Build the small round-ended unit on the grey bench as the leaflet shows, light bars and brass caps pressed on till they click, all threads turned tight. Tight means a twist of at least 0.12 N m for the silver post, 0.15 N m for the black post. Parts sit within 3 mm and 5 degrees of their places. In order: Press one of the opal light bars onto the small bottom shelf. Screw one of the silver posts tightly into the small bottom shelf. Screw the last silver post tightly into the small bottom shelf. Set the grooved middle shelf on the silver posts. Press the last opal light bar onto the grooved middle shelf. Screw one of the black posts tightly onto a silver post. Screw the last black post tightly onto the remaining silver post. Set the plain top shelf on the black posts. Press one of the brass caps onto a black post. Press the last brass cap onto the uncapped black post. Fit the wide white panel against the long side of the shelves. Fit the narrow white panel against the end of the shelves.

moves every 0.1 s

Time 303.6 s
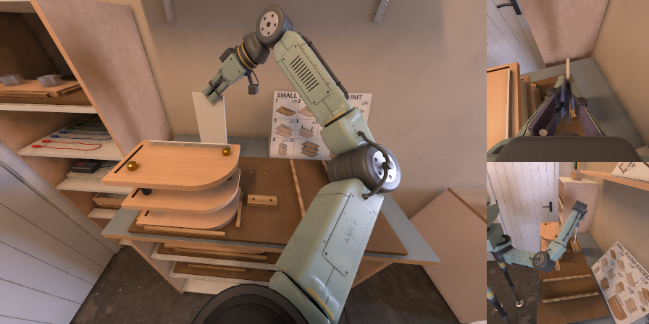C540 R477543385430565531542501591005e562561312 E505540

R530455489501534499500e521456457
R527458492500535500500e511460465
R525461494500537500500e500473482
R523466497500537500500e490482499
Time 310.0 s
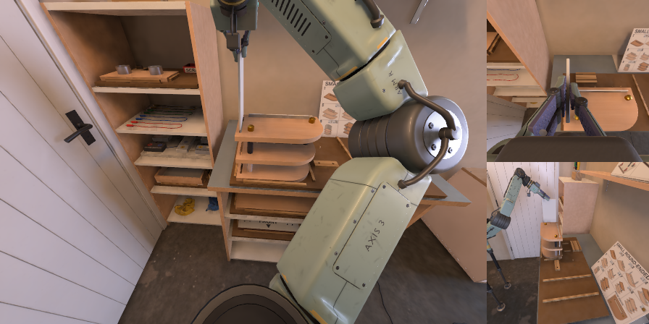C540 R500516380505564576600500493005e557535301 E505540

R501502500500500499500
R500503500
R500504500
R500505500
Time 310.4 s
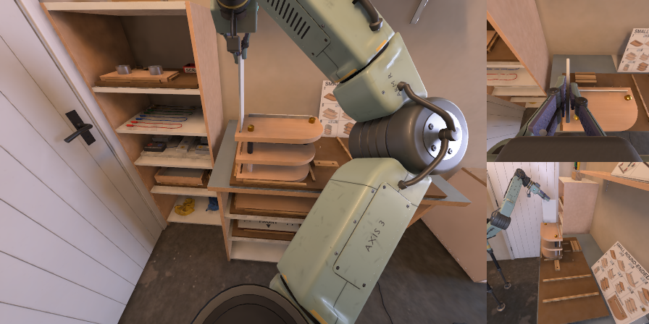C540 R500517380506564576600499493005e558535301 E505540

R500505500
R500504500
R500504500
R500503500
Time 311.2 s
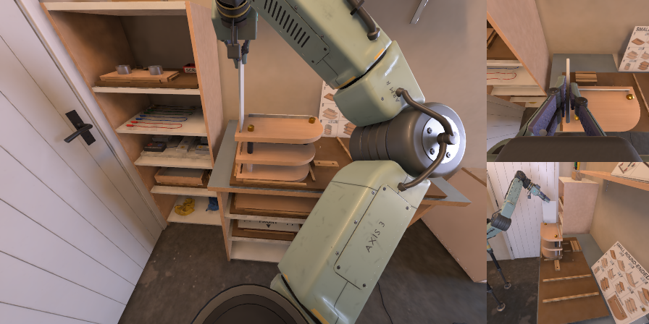C540 R500520380506565576600499493005e559537301 E505540

R500508499
R500516499500501500500e507506498
R501524500e510510498
R501529500e511514500
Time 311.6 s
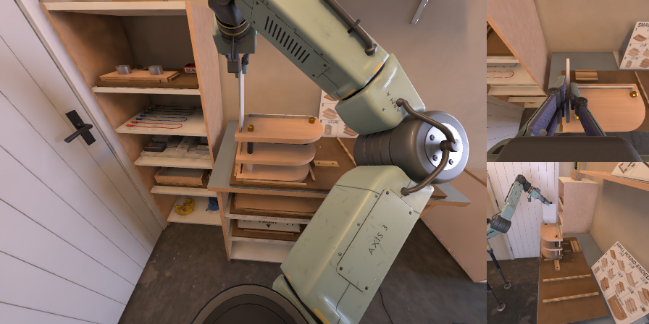C540 R500528380506564576600500492005e562540301 E505540

R500532500e511517501
R500531500e510516500
R500524499
R500518500
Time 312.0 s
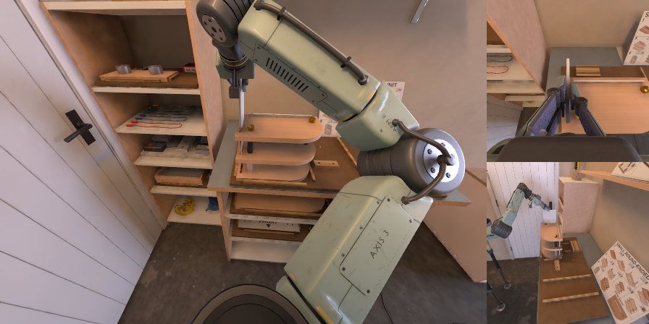C540 R500540380506564576600499492005e566546301 E505540

R500511500
R500507500
R500504499
R500503500
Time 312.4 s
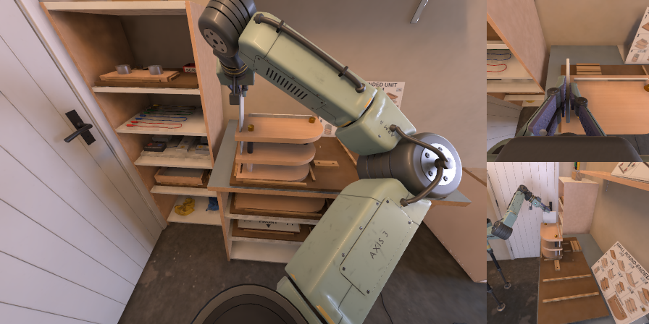C540 R500543380506564576600499492005e567548301 E505540

hold
R500500500
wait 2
R500504500495500501500
R500509501489500501500
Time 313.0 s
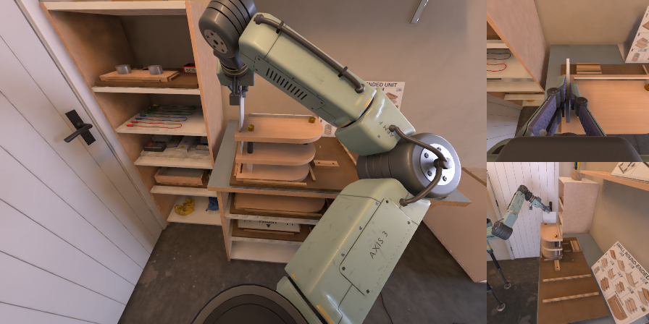C540 R500543380506566575600500492005e567549302 E505540

R499515501483500502500
R499517500480500502500e487496512
R500517500479500502500e485495513
R500516501479500502500e484497514
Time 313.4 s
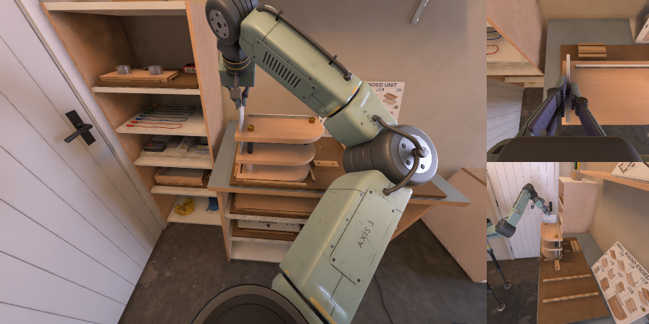C540 R500549381504581558600500492006e562548306 E505540

R500516502479500502500
R500515501479500501500
R500514501479500501500e479496514
R500513501479500501500e479490510
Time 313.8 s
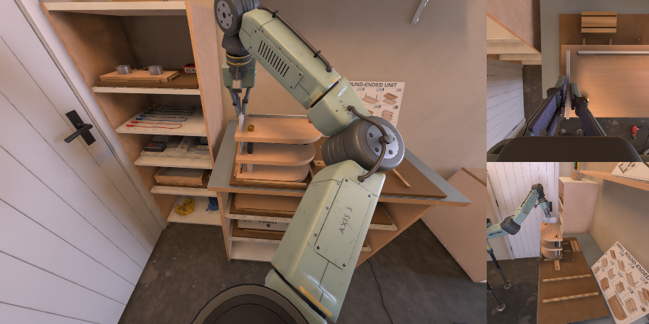C540 R500557382502596527600500492006e554547313 E505540

R500512501482500501500e481491508
R500510500486501501500e485495507
R500507500491501501500e491498505
R500504499
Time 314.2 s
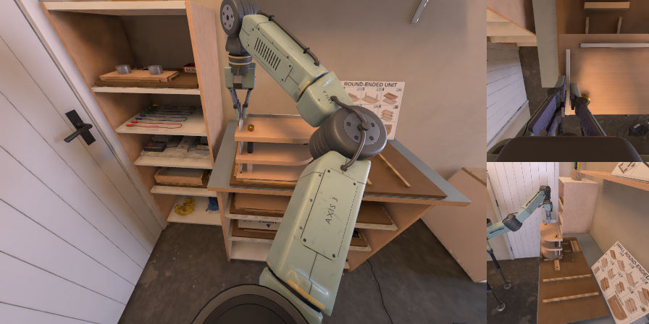C540 R500561382500600508600500492006e548544315 E505540

hold
hold
hold
hold
R500501499500499500500
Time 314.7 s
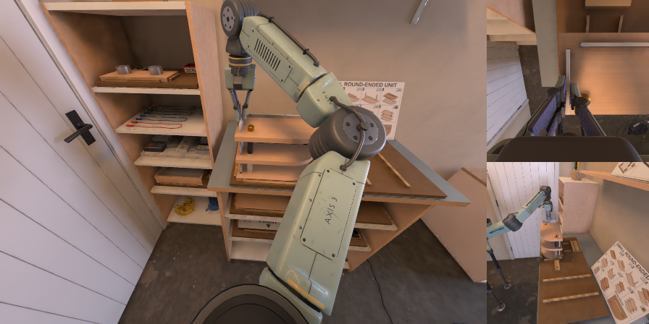C540 R500562382500600507600500492005e548545315 E505540

R500503498
R500504499
R500504499500500500500
R500505499
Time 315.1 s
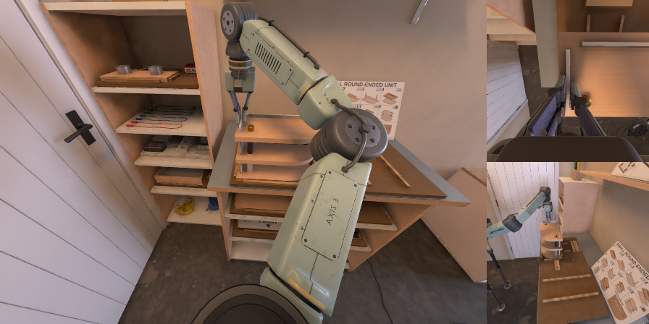C540 R500563382500600508600500493005e549546315 E505540

R500505499
R500504500
R500504500
R500504499
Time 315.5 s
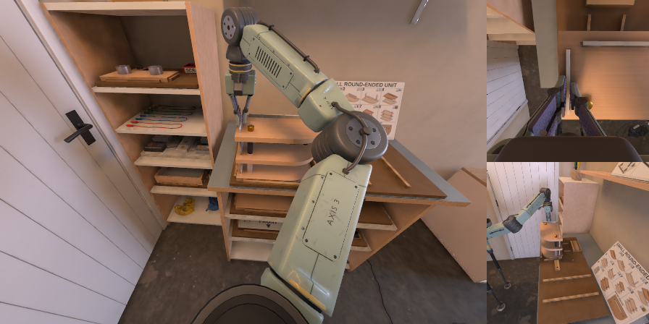C540 R500565382500600508600500493005e550547315 E505540

R500504499
R500503499
R500500500
hold
hold
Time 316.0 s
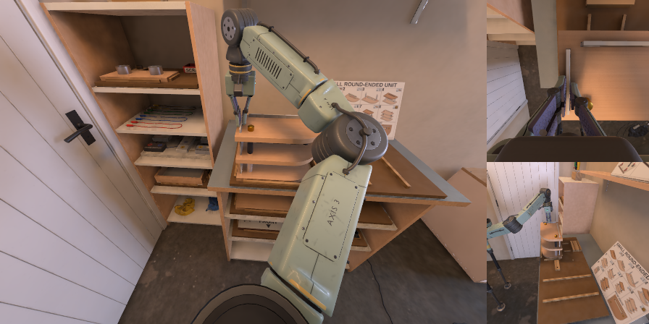C540 R500566382500600508600500493005e550547316 E505540

hold
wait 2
R500500499500500500517
hold
R501500500
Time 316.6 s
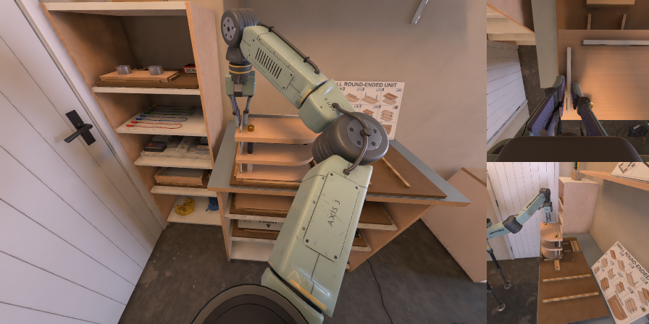C540 R500566382501600508600500493015e550547315 E505540

hold
hold
hold
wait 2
R500494500502500500500
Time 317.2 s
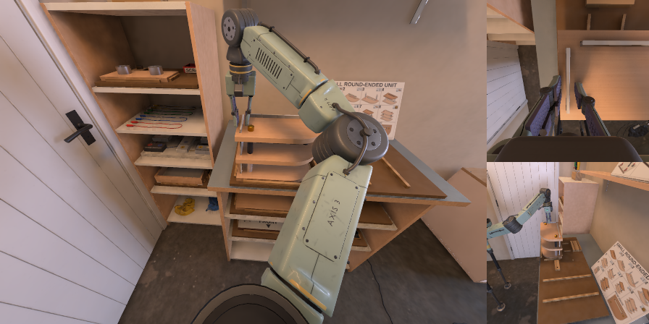C540 R500566382500600508600500493023e550547315 E505540

R499488499505500499517
R499483496508500499500
R500482493510500499500
R501487486511500499500
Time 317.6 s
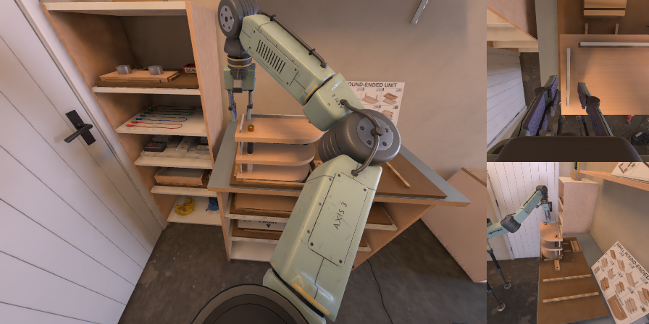C540 R500560380502598518600500493039e553545312 E505540

R500492477511500499500
R500494466512500499500e528498473
R500494456515500499500e532499466
R500493450517500499500e532501464
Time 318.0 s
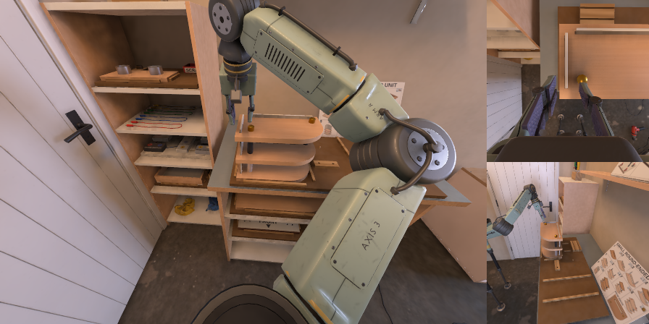C540 R500557366503593538600499493040e565544301 E505540

R500494450517500499500e528503466
R500495458513500499500e521503473
R500497470509500500500e512502482
R500499486504500500500
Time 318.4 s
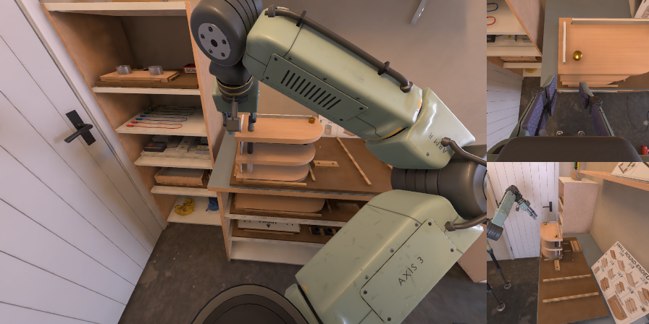C540 R500554350504583555600500493040e574545289 E505540

R500500495
hold
hold
hold
